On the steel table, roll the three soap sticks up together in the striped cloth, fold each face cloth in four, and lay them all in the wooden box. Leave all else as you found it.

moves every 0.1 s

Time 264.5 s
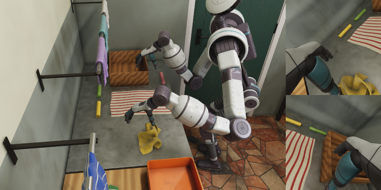C537 R509729644500600500403500526119t521486652i530630654m506630655e599765647 L499741510499600500596501474119t521513652i530370654m506370654e625731480

hold
L499500500
R500500501 L498500501 B500500501
R499500503 L498500502 B499500502
R499500504500501500500 L497500504500501500500 B498500502
R499500504 L496500505 B498500503
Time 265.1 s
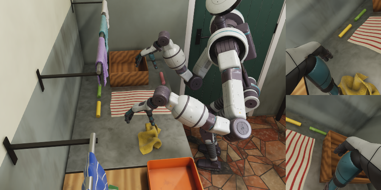C537 R509729644500600500403500526119t521486652i530630654m506630655e599765647 L499741510499600500596501474119t521513652i530370654m506370654e625731480

R499500505 L495500506 B498501504
R498500506500501500500 L493500507500501500500 B498501505
R497500507 L492500507 B497501506
R497500508500501500500 L491500508500501500500 B496501507
R498500510500502500500 L491500510500502500500 B496501507
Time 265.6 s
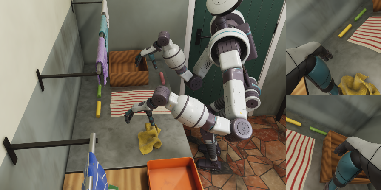C537 R508729644500600500403500526119t521486652i530630654m506630655e599765646 L499741509500600500597500474119t521513652i530370654m506370654e625729477

R498499511 L490499511 B496500507
R497500512500502500500 L489500512500502500500 B495500508
R496500513500502500500 L487500514 B495501509
R497500513500502500500 L487500514500502501500 B495501510
R496500513500502500500 L486500514501502501500 B494501511
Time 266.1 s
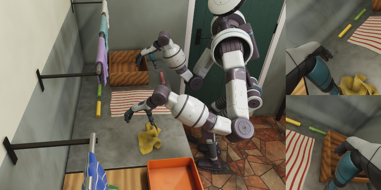C537 R509729644500600500404500526119t521486652i530630654m506630655e599765646 L498740510499600500596500473119t521513652i530370654m506370654e625725474

R496500514500502500500 L486500514500502500500 B494501511
R496500515500502500500 L485499516500502500500 B494502511
R496500515500503500500 L484500517500503500500 B493502512
R495501516500503500500 L483500517 B493501513
R495500516500503500500 L484500517501502501500 B493501513
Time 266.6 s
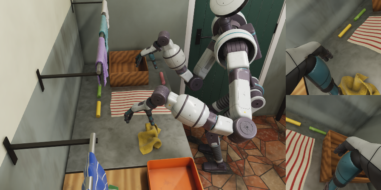C537 R509729644500600500404501527119t521486652i530630654m506630655e599765644 L498741510500600500596500474119t521513652i530370654m506370654e626720468

R495499518 L483500518500503501500 B493501513
R495500518501503500500 L482500519500503500500 B493501513
R495500518501503500500 L482500519500503500500 B492501513
R495501518500503500500 L482500519501503501500 B492502514
R496500518500503501500 L482500519501503501500 B492502514
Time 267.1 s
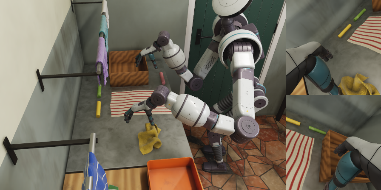C537 R509729645501600500404501527119t521486652i530630654m506630655e599765644 L498741510500600500596500473119t521513652i530370654m506370654e626715465

R495499518500503501500 L482500519500503500500 B492502514
R494500519500503500500 L481501520500503500500 B492501514
R494500519500503500500 L481500520 B493501515
R495500519500503500500 L482500520500502501500 B493501515
R495500519500503500500 L482500519500503500500 B492502514
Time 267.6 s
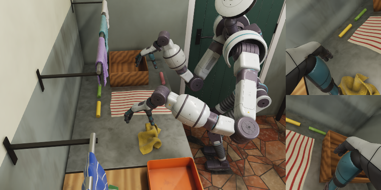C537 R508729645500600500404500527119t521486652i530630654m506630655e599764642 L498741510499600500596500474119t521513652i530370654m506370654e626717464

R495500518 L482501519501503500500 B492502513
R495500518500502500500 L482500519501503501500 B492501514
R495500518500503500500e495501511 L482500519500503501500 B493501514
R495500518500503500500 L482500519499503500500 B493501513
R495500517500503500500 L483500519500503500500 B493501513
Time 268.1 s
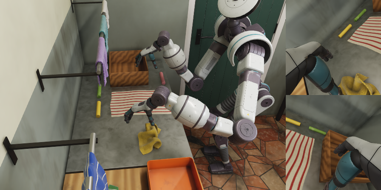C537 R508729645500600500404500527119t521486652i530630654m506630655e599764643 L498741511499600500596501473119t521513652i530370654m506370654e625722467

R495500516500503500500 L483501518500502500500 B493501513
R496500516 L484500517500502500500 B493502512
R496500515500502501500 L485500516500503500500 B493502511
R496500515500503500500 L485501516 B493501511
R496500515500503500500 L486500515500502500500 B494501511
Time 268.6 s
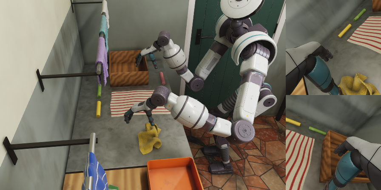C537 R509729645500600499404500527119t521486652i530630654m506630655e600764642 L498741511500600500596500473119t521513652i530370654m506370654e624725470

R496500514 L487499515500502501500 B495501511
R497500513500502500500 L487500513500502501500 B495501510
R497500511501502500500 L488502512500502500500 B495501509
R497500511501502500500 L489500511500502500500 B495501508
R497500510 L490499511 B496501508
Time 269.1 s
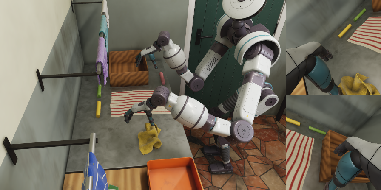C537 R509729645500600500404500527119t521486652i530630654m506630655e600764641 L498741511499600500596501473119t521513652i530370654m506370654e624727472

R497500509500501500500 L491501510500501500500 B496501507
R497500508500501500500 L491500509500501500500 B496500506
R498500507500502500500 L492500508500501500500 B497500506
R499500507 L494500507500501500500 B498500505
R499501505 L495500505500501500500 B498501504
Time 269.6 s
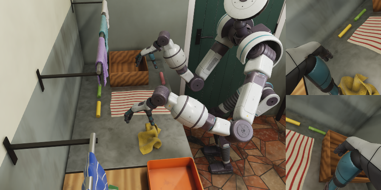C537 R509729645500600500404500527119t521486652i530630654m506630655e600764641 L498740511499600500596500473119t521513652i530370654m506370654e624728474

R498501503 L496501504 B498501503
R499500502 L497500503
R500499502 B499500502
R500500502
L500500501
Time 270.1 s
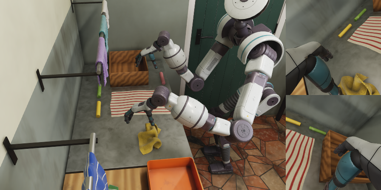C537 R509729645500600500403500526119t521486652i530630654m506630655e601764641 L498741510500600500596500474119t521513652i530370654m506370654e625728474

hold
L500500500500501500500
hold
hold
R504500503500499500500t500502501i500498501m500497500e502503507 L493500507500499500500t500498501i500502501m500503500
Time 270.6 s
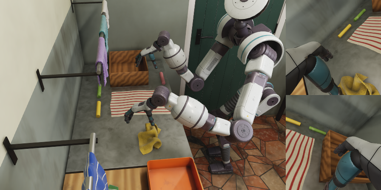C537 R509729645500600500403500526119t521486652i530630654m506630655e601764641 L498741511500600500596500473119t521513652i530370654m506370654e625728474

R509500505500498501500t500506501i500494501m500494500e503506516 L486501514500498500500t500494501i500506501m500506500
R513501508500497501500t500509501i500491501m500491500e505509525 L480501521500498500500t500491501i500509501m500509500
R515501510500496501500t500510501i500491500m500490500e506510525 L476501524499497500500t500490501i500509500m500510500
R517501511500496502500t500510500i500491500m500489500 L472501527500496500500t500490500i500509500m500511500
R518501511500496502500t500510500i500490500m500489500 L470502530500496500500t500490500i500510500m500511500
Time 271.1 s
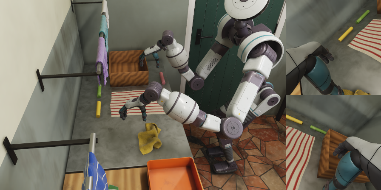C537 R515729649498600501402497521097t522499654i530616655m506617654e604768651 L487741521500600500597500478097t522501654i530384655m506383654e613729483

R519501511500495501500t500510500i500490500m500489500e513508503 L467502531500496500500t500490500i500510500m500511500
R521502511500494501500t500510500i500490500m500490500e515508500 L465502533499496500500t500490500i500510500m500510500
R521502512500494501500t500511500i500490500m500490500e516508501 L463503535499495501500t500489500i500510500m500510500
R521502513500495501500t500509500i500496500m500495500e515508503 L462503535500495501500t500491500i500504500m500505500
R520503513500495501500t500502500i500496500m500495500e515508504 L462503535500495501500t500498500i500504500m500505500
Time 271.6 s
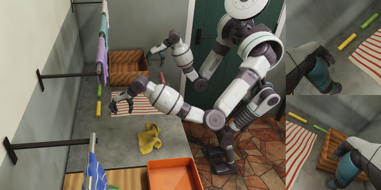C537 R526729655494600501401494511066t522515653i530601655m506601655e612772653 L469742539501600500599499486066t522485653i530399655m506399654e595728499

R520504512500494501500t500502500i500497500e515508504 L462503534499495501500t500498500i500503500
R518503511500494501500m500499500e513506503 L462504534499495501500m500501500
R517503511500495501500t500511499i500492499m500496499 L463504532500495501500t500489499i500508499m500504499
R514503510500496501500t500501500i500499500m500499500 L466505529500495501500t500499500i500501500m500501500
R512504508500496501500 L468504526499495501500
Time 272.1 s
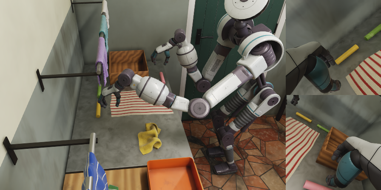C537 R535731661491600500400491501054t522522653i530595654m506597654e620776655 L449744556501600500600499495054t522478653i530405654m506403654e579723518

R509505507499496500500e509505510 L470505523499495501500
R507508506500496500500e511506518 L471506521500495501500m500499500
R506518506500496499500e522510532 L472511519500495501500
R505529505500496499500e534512544 L472514518500495501500
R504537505499497500500e544512551 L474517516499495501500
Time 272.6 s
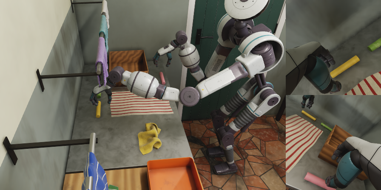C537 R539739664492600500401492494059t521518653i530598655m506598654e630780668 L434748567501600500600499504060t522482653i530402655m506402654e568715535

R503541505499497500500e547509551 L476518515499495501500
R502536504e541504546 L481516511500496501500
R501528502499498501500e531501537 L486512507500497501500
R501516500e518500522 L493508502
hold
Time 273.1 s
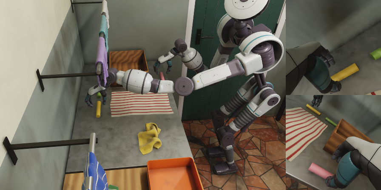C537 R540755665491600499401491490059t521518653i530598655m506598655e647783689 L425755572501600500600499510060t522482653i530402655m506402654e562708548

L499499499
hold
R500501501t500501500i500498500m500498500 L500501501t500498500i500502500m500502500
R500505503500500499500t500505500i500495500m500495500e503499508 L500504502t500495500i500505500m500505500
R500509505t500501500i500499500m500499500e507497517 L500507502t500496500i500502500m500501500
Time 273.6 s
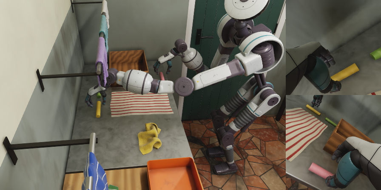C537 R540756666491600499401491490056t522519653i530596655m506596654e648782691 L424755572500600500600500510056t522480653i530404655m506404654e562708548

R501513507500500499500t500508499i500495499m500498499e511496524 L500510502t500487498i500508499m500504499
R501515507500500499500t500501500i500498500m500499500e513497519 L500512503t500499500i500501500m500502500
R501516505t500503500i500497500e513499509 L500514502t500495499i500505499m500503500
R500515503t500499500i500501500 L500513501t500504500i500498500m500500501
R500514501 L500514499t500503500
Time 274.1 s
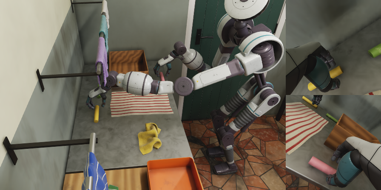C537 R541763668493600499401493490049t522524653i530592655m506594654e654781698 L424761574500600500600500510045t522473653i530410654m506407654e562710550

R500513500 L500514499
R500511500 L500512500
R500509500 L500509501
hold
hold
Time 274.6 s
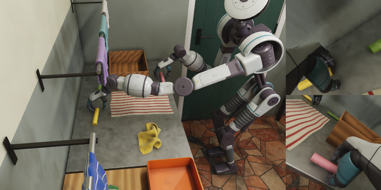C537 R541768668493600499401493490050t522523653i530593654m506594654e658782698 L424767574500600500600500510049t521477653i530407654m506407655e563711551

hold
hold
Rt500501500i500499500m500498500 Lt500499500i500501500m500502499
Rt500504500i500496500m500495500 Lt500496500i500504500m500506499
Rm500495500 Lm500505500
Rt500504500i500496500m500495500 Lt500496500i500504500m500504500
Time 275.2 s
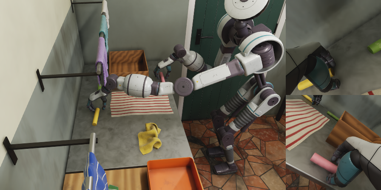C537 R541768668493600499401493490044t522526653i530590654m506589654e659782698 L424767574500600500600500510043t522474653i530411654m506411654e563711551

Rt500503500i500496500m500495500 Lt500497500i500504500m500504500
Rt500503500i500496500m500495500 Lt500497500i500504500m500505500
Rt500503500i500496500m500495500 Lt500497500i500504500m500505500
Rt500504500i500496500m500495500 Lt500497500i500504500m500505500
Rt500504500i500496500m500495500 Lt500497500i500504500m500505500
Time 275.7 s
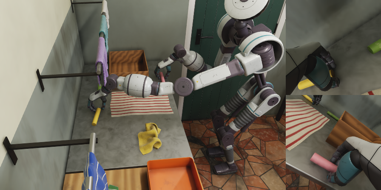C537 R541768668493600499401493490032t522530653i530584654m506582655e659782698 L424767573500600500600500510032t522469653i530417654m506417654e563711551

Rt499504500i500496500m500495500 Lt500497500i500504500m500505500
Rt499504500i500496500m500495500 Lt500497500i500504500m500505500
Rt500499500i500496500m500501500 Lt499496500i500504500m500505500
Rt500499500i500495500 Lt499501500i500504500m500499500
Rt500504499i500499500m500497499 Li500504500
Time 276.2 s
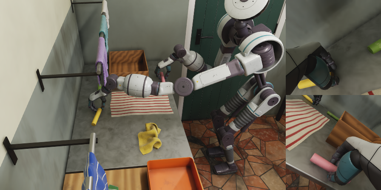C537 R541768668493600499401493490028t522531653i530579655m506580655e658782698 L424767574500600500600500510022t521466653i529423654m506423655e563711551

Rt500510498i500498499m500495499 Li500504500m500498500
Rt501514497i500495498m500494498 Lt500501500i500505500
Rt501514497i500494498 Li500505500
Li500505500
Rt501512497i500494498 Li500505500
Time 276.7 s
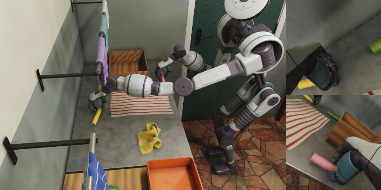C537 R541768668493600499401493490024t522534653i530579654m506578655e659782698 L424767574500600500600500510022t521468653i529430655m506421655e563711551

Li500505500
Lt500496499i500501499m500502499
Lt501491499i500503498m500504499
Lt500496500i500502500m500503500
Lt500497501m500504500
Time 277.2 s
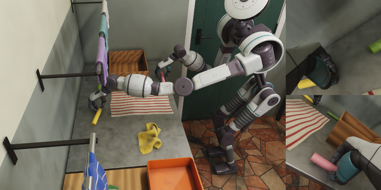C537 R541768668493600499401493490024t522534653i530579654m506578655e659782698 L424767574500600500600500510012t522462652i529435654m506424654e563711551

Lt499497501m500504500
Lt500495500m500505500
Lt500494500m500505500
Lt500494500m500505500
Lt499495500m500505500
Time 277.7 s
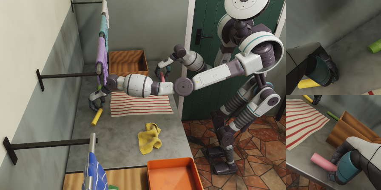C537 R541768668493600499401493490024t522534653i530579654m506578655e659782698 L424767574500600500600500510003t522456653i529436654m506431655e563711551

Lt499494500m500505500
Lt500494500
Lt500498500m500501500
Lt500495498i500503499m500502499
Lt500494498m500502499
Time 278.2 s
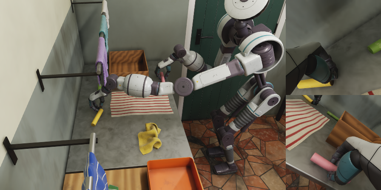C537 R541768668493600499401493490024t522534653i530579654m506578655e659782698 L424767574500600500600500510000t521452654i529435655m506435655e563711551

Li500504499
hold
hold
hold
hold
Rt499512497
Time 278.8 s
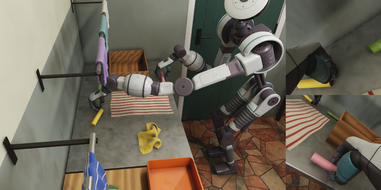C537 R541768668493600499401493490024t522534653i530579654m506578655e659782698 L424767574500600500600500510000t521450653i530436655m506437654e563711551

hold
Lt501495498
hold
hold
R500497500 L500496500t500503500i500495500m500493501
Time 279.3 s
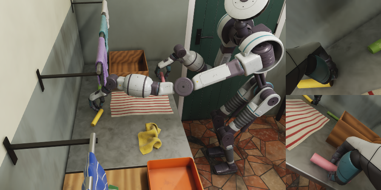C537 R541768668493600499401493490024t521534653i530579654m506578655e659782698 L424767574500600500600500510000t521451653i530436655m506437654e563711551

R500494500 L500491500t500519501i500483501m500478501
R500491499 L500487500t500526501i500472500m500472501
R500489498 L500485500t500524500i500474499m500482499
R499488498 L500485500i500485499m500487499
R499488498 L500487499
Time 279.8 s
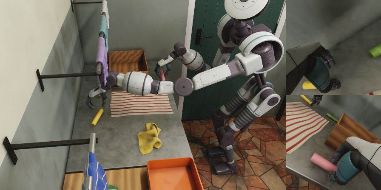C537 R540763668493600499401493490024t521534653i530579654m506578655e655781698 L424760574500600500600500510052t521479653i530405654m506407654e562710549

R499491496 L500491499
R498493492 L500493498
R496494483 L500496495500502500500
R494494473 L500497491500504500500
R493495462e477497499 L501497486500506500500
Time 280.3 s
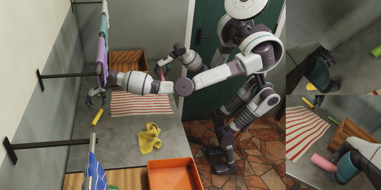C537 R539760659493600499401493490024t521534653i530579654m506578655e649782694 L424757571500600500600500506055t521480653i530405654m506404654e562709548

R492495455e474496497 L501497484500507500500
R491496451e470495495 L501498483501508500500
R490496447e467495490 L501498483501509500500
R490497447500500500500e468496485 L501499481500509500500
R491497448e467493488 L501498483500508500500
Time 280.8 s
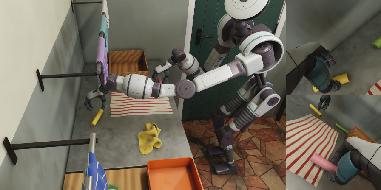C537 R534758632493600500401493490024t521534653i530579654m506578655e633779690 L425756562500600499600500490055t521480653i530405654m506404654e563708542

R492497451e468491492 L501498484501507500500
R493499456e468490496 L500499486501506501500
R493502458e471491494 L501502489500506500500
R493504459e472490495 L501504489500505500500
R494506460t501511498m500494498e475490493 L500503490500505500500
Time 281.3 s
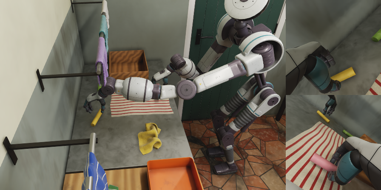C537 R530759609493600500401493490024t521534653i530579654m506578655e616774687 L425756555500600500598500480055t521480653i530405654m506404654e563706538

R495509464e477490497 L501506490500504500500
R496510474e485494498 L501506493500503500500
R497508485 L500505496500502500500
R499508493 L500504499
R500508498 L501503500
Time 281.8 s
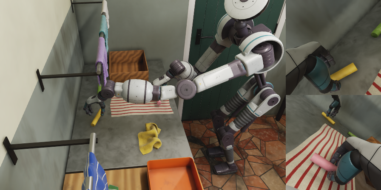C537 R528764599493600499401493490024t522533653i530579654m506578654e609772684 L425759552500600500597500475055t521480653i530405654m506404654e563706538

R500508500 L501504500
R500507501 L500503500
R500506501
R500505500 L500501501
hold
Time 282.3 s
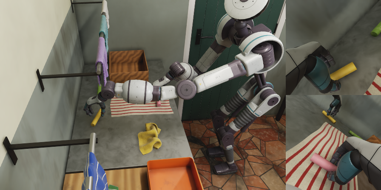C537 R528767599493600499401493490024t522533653i530579654m506578654e612773685 L425760552500600500597500475055t521480653i530405654m506404654e563706538

L500501500
hold
hold
R500500500t500509498i500495499m500496499 L500501500t500496500i500501500m500501500
Rt500503500i500498500m500499500 L500504500t500495500i500505500m500504500
Rt500499500i500501500m500501500 L500506500
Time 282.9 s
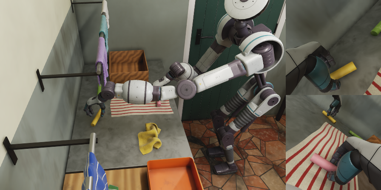C537 R528767599493600499401493490026t522532654i530579655m505578655e612773685 L425761552500600500597500475048t521476653i530408655m506406654e563706538

L500508500m500504500
Ri500501500 L500509500t500497500m500500501
Rt500499500i500501500m500501500 L501509500t500499500m500500501
Rt500497500i500503500m500503500 L500508500t500499500i500501500m500501500
Rt500494500i500507500m500509500 L500508500t500501500i500501500
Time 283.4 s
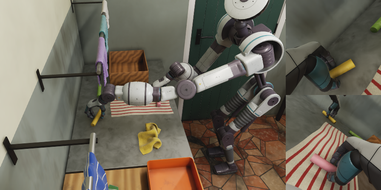C537 R528767599493600499401493490031t521530653i530582654m505581655e612773685 L425766552500600500597500475044t521474653i530410654m506408655e563707539

Rt500493500i500509500m500510500 L500506501i500500501
L500505500i500499500m500501500
Rt500499500
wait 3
Lt500497500i500503500m500503500
Lt500493500i500507500m500507500
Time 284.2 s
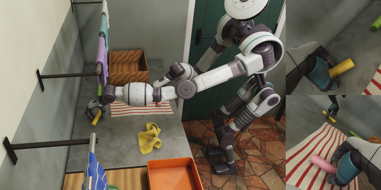C537 R528767599493600499401493490044t521525653i530590654m505590655e612773685 L425768552500600500597500475043t521474653i530410654m506410654e563707540

Lt500490500i500510500m500505500
Lt500496500i500505500m500505500
Lt500496500i500504500m500505500
Lt500500499i500501500m500501500
Lt500495499i500504499m500501499
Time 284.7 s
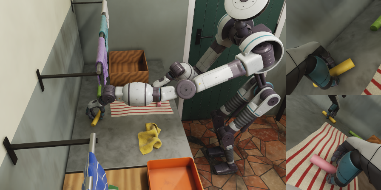C537 R528767599493600499401493490044t521525653i530590654m505590655e612773685 L425767552500600500597500475028t521466653i530419655m506418655e563707540

Lt501492498i500505499m500501499
Lt501492498m500502499
Lt501492498i500506498m500502499
Lm500503499
hold
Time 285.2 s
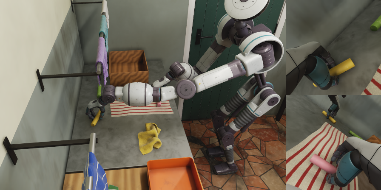C537 R528767599493600499401493490044t521525653i530590654m505590655e612773685 L425768552500600500597500475025t522464653i530420654m506418654e563707540

Li500506499
hold
hold
hold
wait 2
R500496500t500498500i500502501m500502500 L500496500
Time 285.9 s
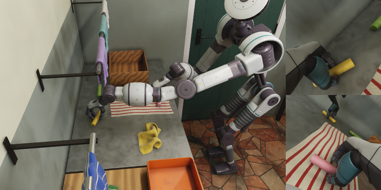C537 R528767599493600499401493490044t521525653i530590654m505590655e612773685 L425768552500600500597500475025t522465653i530420655m506419654e563707540

R500492500 L500493500
R500488500i500502500 L500489500
R500486501500500499500 L500488500
R500485501 L500487500
R499486501501500499500 L501487500
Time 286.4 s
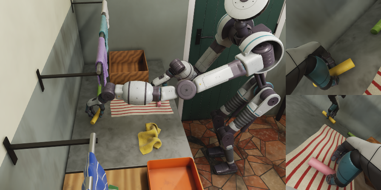C537 R528761599494600499401494490048t521524653i530592655m505592655e609772683 L425762552500600500597500476025t522465653i530420655m506419654e563707539

R498489502501500499500 L502489499
R495491503500500499500 L503492499
R488493509e490493504 L507494499500499500500
R478493515500500499500e486491508 L513494500500498500500
R469493521e484489511 L519494500500497500500e516521477
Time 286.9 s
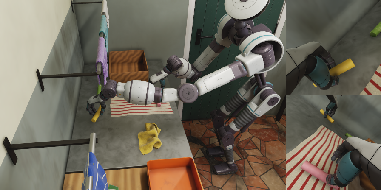C537 R523756603495600499401495490048t521524653i530592655m505592655e603769684 L429758552500600500597500477025t522465653i530420655m506419654e566711534

R463494524500500499500 L523495500500497500500
R456493527500500499500 L527494500500496499500
R453494529 L530496501501496499500
R451495528 L532496501501496499500
R451497525500500500500 L533497501500496499500
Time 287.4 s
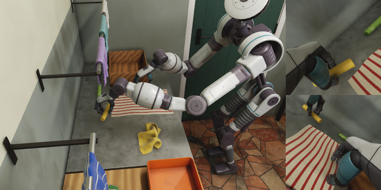C537 R500754617498600500401498490048t521524653i530592655m505592655e594761689 L443756552499600500599501484025t522465653i530420655m506419654e578724521

R452497520 L533497502500496499500
R453497515500500500500 L532498502500496499500
R456499509 L533499505500496499500
R457500505e478482495 L533500509500497499500
R456501502 L535501514500497499500
